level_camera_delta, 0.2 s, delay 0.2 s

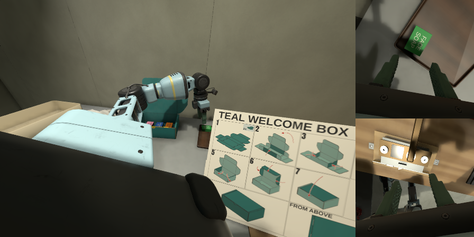R 231 164 -257, 0 100 1, 22 1 -98, 50. L 135 330 573, 15 99 3, 19 1 -98, 56. Base. Head 77 30. Camera 1213, 0 50 87, 100 0 0

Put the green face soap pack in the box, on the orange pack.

R500500500 L523508510499532502500 B500500500 E499500
